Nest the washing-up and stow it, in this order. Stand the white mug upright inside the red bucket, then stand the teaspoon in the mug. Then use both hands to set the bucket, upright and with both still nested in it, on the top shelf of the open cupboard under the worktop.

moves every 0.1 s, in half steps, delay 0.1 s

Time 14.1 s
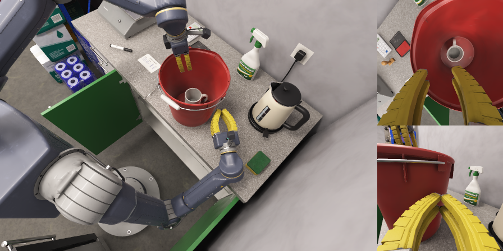C566 R538681347486489598599506515000e484733250 L497647389516597516527511404053e404586400

R500500500 L432474579463460495500
L425502577456468494500
L423528574454474494500
L426546566454476501500
L436568548458480514500
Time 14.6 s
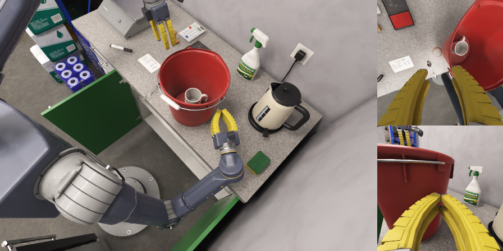C566 R538680347486489598599506515000e484733250 L475651411519596478557471423053e379599419

L448588530465486529500
L466604507475490542500
L481610491483496549500
L490610478487500554500
L495610474491502554500
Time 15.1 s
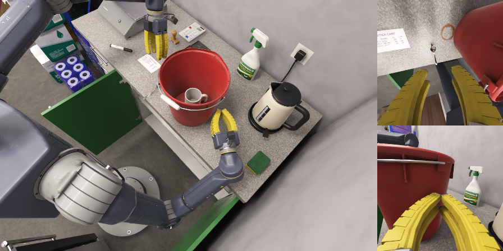C566 R538681347486489598599506515000e484733250 L468677411486590459571481433053e393613416

L496606476494504546500
L495602478495504537500
L493596484498502525500
L493588485500502515500
L494568492
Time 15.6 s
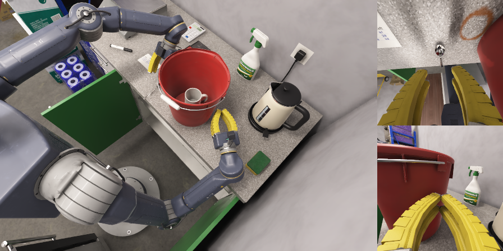C566 R538680347486489598599506515000e484733250 L466704406459579455573500432053e413632404

L498546495501500502500
L499522498
L500506500
L500500500
hold
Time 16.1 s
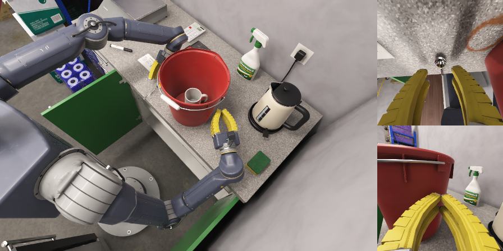C566 R538680347486489598599506515000e484733250 L466710405458579455573500432053e414636403

hold
L500504500
L501508502
L501510502
L502510499
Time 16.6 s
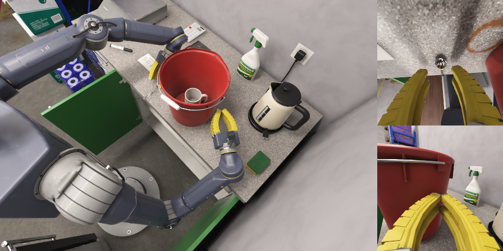C566 R538681347486489598599506515000e484733250 L466712405458579455573500432053e414637403

L502510499
L500508500
L500510500
L500510500
L502512499
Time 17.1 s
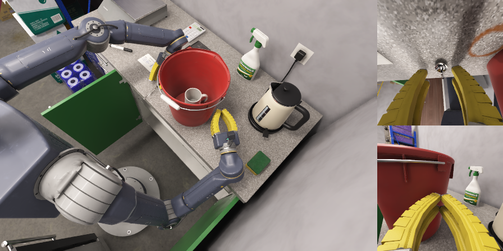C566 R538681347486489598599506515000e484733250 L466714405458579455573500432053e415639402

L501512502
L500510500
L500508500
L500510500
L500500500
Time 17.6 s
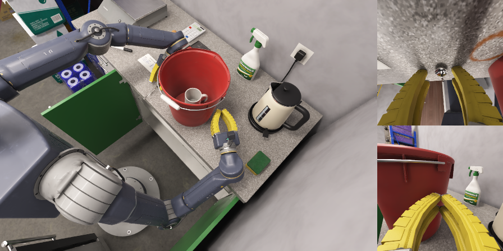C566 R538680347486489598599506515000e484733250 L466717405458579455573500432053e416641401

hold
hold
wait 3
L500504500
L500506500500500500460
L500506500500500500490
